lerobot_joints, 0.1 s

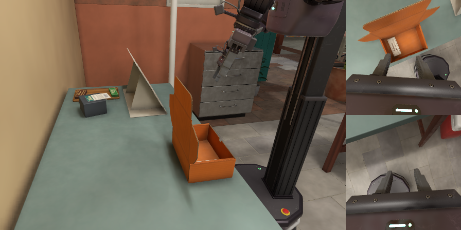R joints -35 49 -14 130 -22 -60 69, 312 -223 914, 38 0 -92, 0 -100 0, 48. L joints 76 88 -72 115 -76 -1 99, 450 391 1133, 30 -9 -95, -28 -96 0, 56. Torso joints 880. Base. Camera 647 1065 1314, -6 -89 -45, -100 5 4
{"right_j1.pos": -34.5, "right_j2.pos": 49.1, "right_j3.pos": -14.2, "right_j4.pos": 130.3, "right_j5.pos": -22.5, "right_j6.pos": -59.7, "right_j7.pos": 69.4, "right_grip.pos": 43, "left_j1.pos": 76.4, "left_j2.pos": 88.5, "left_j3.pos": -71.6, "left_j4.pos": 114.5, "left_j5.pos": -76.1, "left_j6.pos": -1.3, "left_j7.pos": 99.4, "left_grip.pos": 51, "t1.pos": 879.8, "forward.pos": 0.0, "left.pos": 0.0, "turn_left.pos": 0.0}

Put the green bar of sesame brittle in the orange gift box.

{"right_j1.pos": -34.4, "right_j2.pos": 49.0, "right_j3.pos": -14.2, "right_j4.pos": 130.3, "right_j5.pos": -22.6, "right_j6.pos": -59.7, "right_j7.pos": 69.5, "right_grip.pos": 43, "left_j1.pos": 77.7, "left_j2.pos": 88.2, "left_j3.pos": -69.9, "left_j4.pos": 114.6, "left_j5.pos": -78.4, "left_j6.pos": 0.6, "left_j7.pos": 97.6, "left_grip.pos": 51, "t1.pos": 879.8, "forward.pos": 0.1, "left.pos": -0.1, "turn_left.pos": 0.0}
